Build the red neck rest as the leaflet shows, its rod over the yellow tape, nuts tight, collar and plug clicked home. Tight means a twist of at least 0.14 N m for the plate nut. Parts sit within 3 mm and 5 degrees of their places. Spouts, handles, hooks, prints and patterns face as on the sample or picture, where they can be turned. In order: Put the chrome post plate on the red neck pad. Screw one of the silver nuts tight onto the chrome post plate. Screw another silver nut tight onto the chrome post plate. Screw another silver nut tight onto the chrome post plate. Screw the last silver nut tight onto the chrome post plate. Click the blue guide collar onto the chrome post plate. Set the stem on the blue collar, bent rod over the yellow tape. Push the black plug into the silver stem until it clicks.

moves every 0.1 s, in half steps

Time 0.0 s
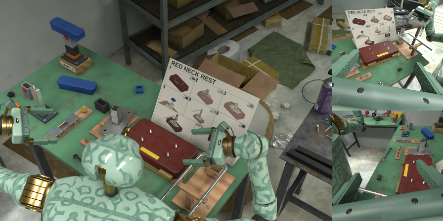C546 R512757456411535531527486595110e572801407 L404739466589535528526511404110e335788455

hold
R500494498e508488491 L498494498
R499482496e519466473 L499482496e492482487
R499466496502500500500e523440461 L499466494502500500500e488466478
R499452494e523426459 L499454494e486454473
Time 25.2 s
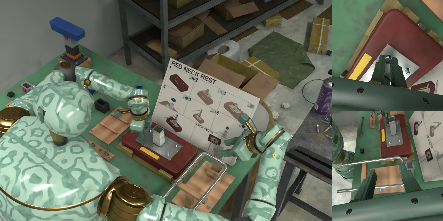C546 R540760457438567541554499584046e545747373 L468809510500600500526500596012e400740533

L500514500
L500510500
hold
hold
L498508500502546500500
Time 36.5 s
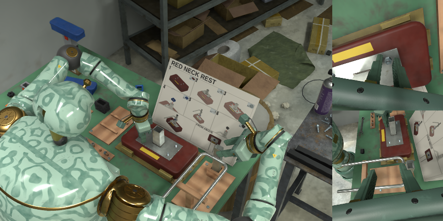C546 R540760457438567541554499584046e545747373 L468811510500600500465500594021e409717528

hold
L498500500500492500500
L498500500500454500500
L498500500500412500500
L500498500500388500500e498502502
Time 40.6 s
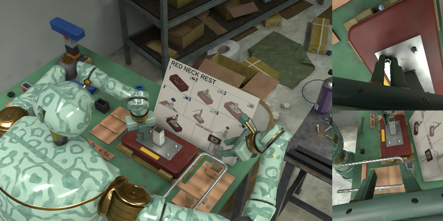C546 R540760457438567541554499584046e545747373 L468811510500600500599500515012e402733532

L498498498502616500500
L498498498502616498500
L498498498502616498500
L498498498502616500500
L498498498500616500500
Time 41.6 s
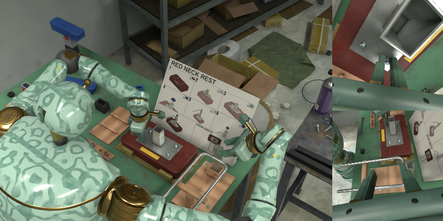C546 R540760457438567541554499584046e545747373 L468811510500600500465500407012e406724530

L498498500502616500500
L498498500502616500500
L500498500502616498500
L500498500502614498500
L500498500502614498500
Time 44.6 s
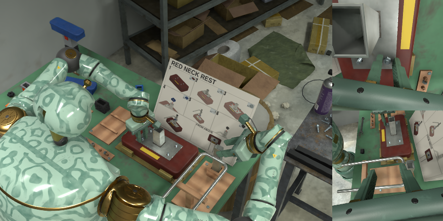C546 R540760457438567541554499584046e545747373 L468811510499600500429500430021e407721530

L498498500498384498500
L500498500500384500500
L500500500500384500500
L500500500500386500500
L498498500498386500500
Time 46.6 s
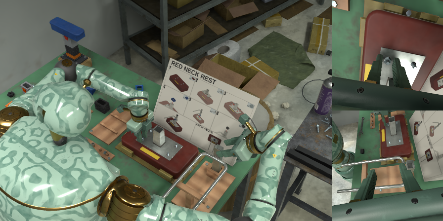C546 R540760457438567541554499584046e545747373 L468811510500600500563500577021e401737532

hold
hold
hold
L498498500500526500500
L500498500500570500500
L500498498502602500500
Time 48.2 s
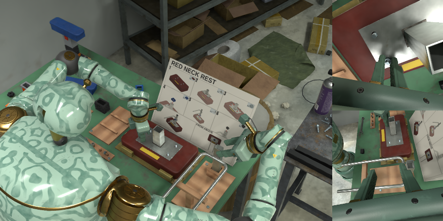C546 R540760457438567541554499584046e545747373 L468811510500600500516500401012e405725531

L498498500502616500500
L498498500502616500500
L498498500502616500500
L498498500502616500500
L498498500502616500500
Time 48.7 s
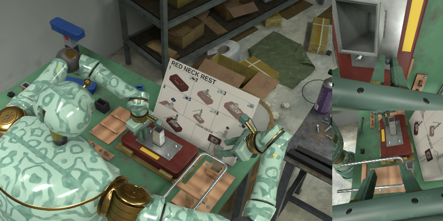C546 R540760457438567541554499584046e545747373 L468811510500600500422500437012e407722530

L498498500502614500500
L498498500502614498500
L500498500502616498500
L500498500502616500500
L500498500502616500500
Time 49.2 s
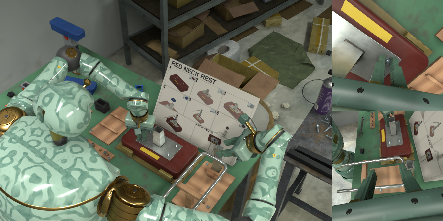C546 R540760457438567541554499584046e545747373 L467811510500600500406500535012e408719529

L500498500502616500500
L500498500502604500500
L500498500502584500500
L500498500500556500500
L500498500500526500500
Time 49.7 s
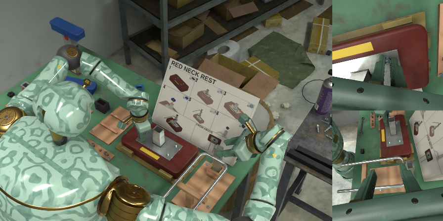C546 R540760457438567541554499584046e545747373 L467811510500600500462500592012e409717528

hold
hold
L500498500500500500510
L500498500500500500509
L500498498500492500500
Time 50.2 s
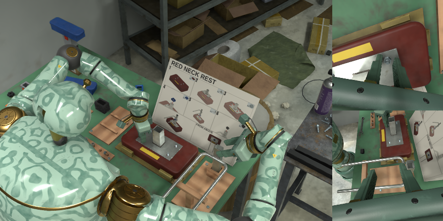C546 R540760457438567541554499584046e545747373 L468811510500600500465500594021e409717528

L500498498500454500500
L498500500500412500500
L498500500500390500500
L498500500500384500500
L498500500500384500500e498502502
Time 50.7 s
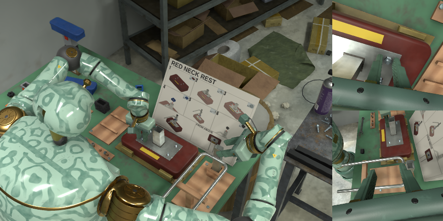C546 R540760457438567541554499584046e545747373 L468811510499600500411499546021e408719529

L500498500498384500500
L500498498498384498500
L500500500500384500500
L498500500500386500500
L498500500500384500500
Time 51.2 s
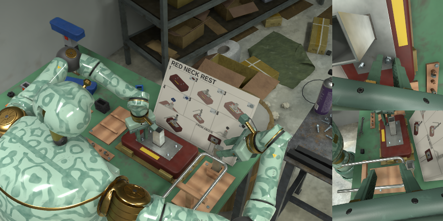C546 R540760457438567541554499584046e545747373 L468811510500600500416500446021e407721529

L498498500498384500500
L500498500498384500500
L500500500500384500500
L498500500500384500500
L500498500500386500500
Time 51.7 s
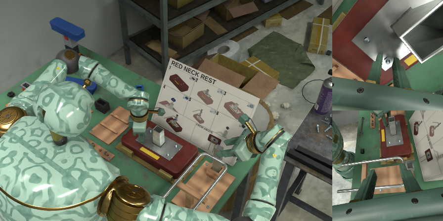C546 R540760457438567541554499584046e545747373 L468811510500600500504500400021e405724531

L498498500500386500500
L500500500500384500500
L498500498500384500500
L500500498500384500500
L500498500500384498500
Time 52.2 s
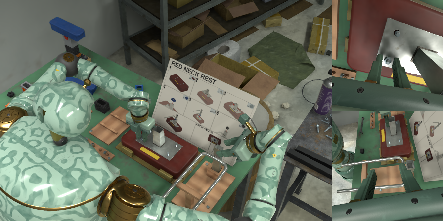C546 R540760457438567541554499584046e545747373 L468811510500600500588501453021e404729532

L498500500498384500500e493514503
L498500500498384500500
L498500500500384500500
L500498500500388500500
L500498500498406500500
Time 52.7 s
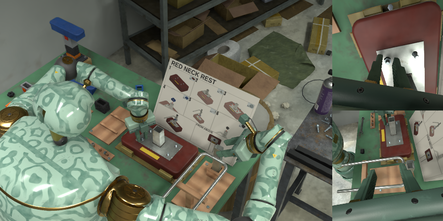C546 R540760457438567541554499584046e545747373 L468811510500600500585500552021e402734532

L500500500498428500500
L498500500500460500500
hold
hold
L500498500500500500479
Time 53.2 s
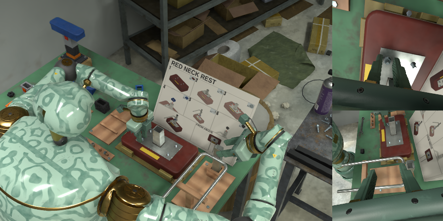C546 R540760457438567541554499584046e545747373 L467811510500600500563500578021e401736532

hold
hold
hold
L500500500500508500500
L500500500500546500500
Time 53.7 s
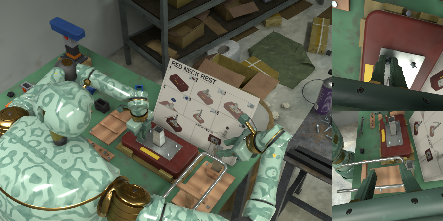C546 R540760457438567541554499584046e545747373 L467811510500600500564500577012e401736532

L500500500502588500500
L500500498502610498500
L500500498502612498500
L500500498502614500500
L498500498502614500500
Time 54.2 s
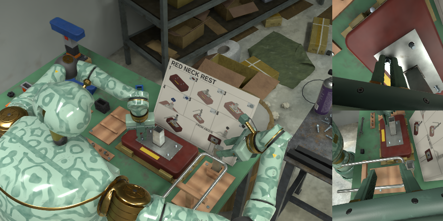C546 R540760457438567541554499584046e545747373 L468811510500600500600500496012e403731532

L498500498500614500500
L498498498500612500500
L498498498500612500500
L498498498502614500500
L498498498502614500500
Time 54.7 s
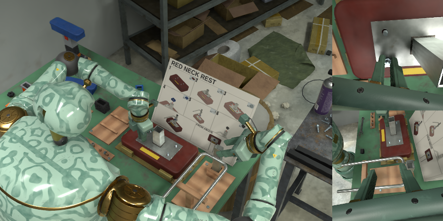C546 R540760457438567541554499584046e545747373 L468811510500600500558500418012e405727531

L498498498502614500500
L498498500500614500500
L498498500500614500500
L498498500502612500500e507482495
L498498500502612500500
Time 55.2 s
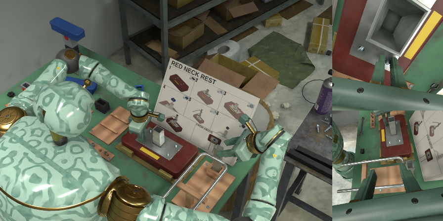C546 R540760457438567541554499584046e545747373 L468811510500600500451500413012e406723530

L498498500502614500500
L498498500502614500500
L498498500502614500500
L500498500502608498500
L500498502502586498500
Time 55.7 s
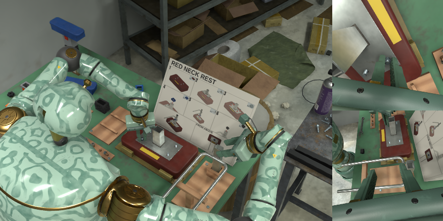C546 R540760457438567541554499584046e545747373 L468811510500600500400500495012e408720529

L500498502500560500500
L500498500500532500500
L500498498500514500500
hold
hold
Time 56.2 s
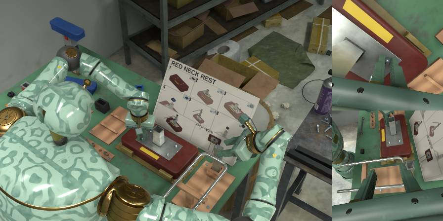C546 R540760457438567541554499584046e545747373 L467811510500600500402500522012e408719529

hold
hold
L500498498500502498512
hold
L498498500500502500500
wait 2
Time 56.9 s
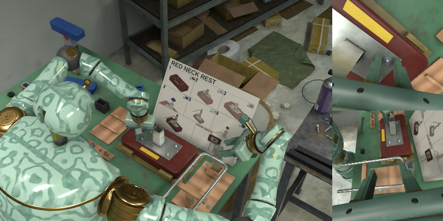C546 R540760457438567541554499584046e545747373 L468811510500600500403500523024e408719529

hold
L500500500500454500500
L500500500500408500500
L500498500498386500500
L498498500498384500500
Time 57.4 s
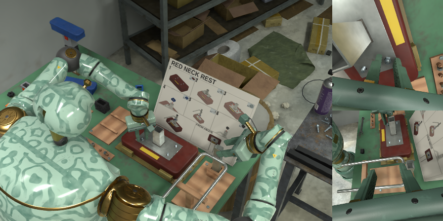C546 R540760457438567541554499584046e545747373 L468811510500600500408500462024e407720529

L498498500500384500500e498504502
L498498500500384500500
L500496500500384500500
L498496500498388500500
L500496500500410500500
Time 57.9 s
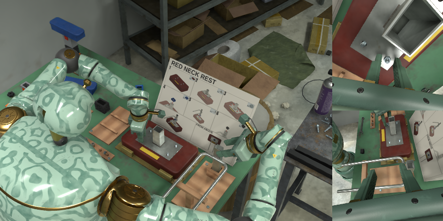C546 R540760457438567541554499584046e545747373 L468810510500600500484500401024e406722530

L498496498500436500500
L498484498500462500500
L494474499500476500500
L471474503500478500500
L442482505500472500500
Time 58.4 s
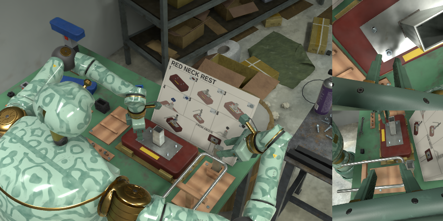C546 R540760457438567541554499584046e545747373 L464806510500600500517500401024e403721531

L420492507500466500500
L408498507500464500500
L403502508500464500500
L403502508500464500500
L403502508500462500500
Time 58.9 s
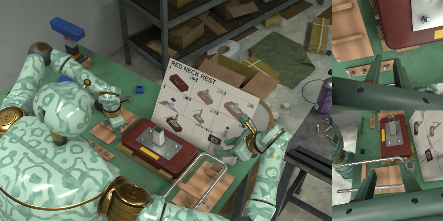C546 R540760457438567541554499584046e545747373 L440806512501600500548500412024e381720536

L403502508500462502500
L401502508500464502500e401502496
L406504507500464502504e404504490
L424520506500466500500e423512489
L446538505500470502500e446532493
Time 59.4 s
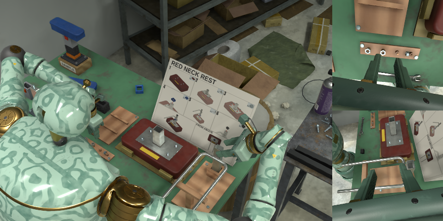C546 R540760457438567541554499584046e545747373 L417809513501600500573500432028e356722535

L473542504500478502500
L492538501500486500500
L500522500500494500500
L500506500500498500503
hold
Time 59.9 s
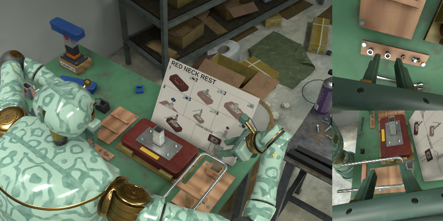C546 R540760457438567541554499584046e545747373 L415815514500600500579500439031e353728535

hold
hold
hold
L498512498500500502490
L499522496500502502489
L499526496
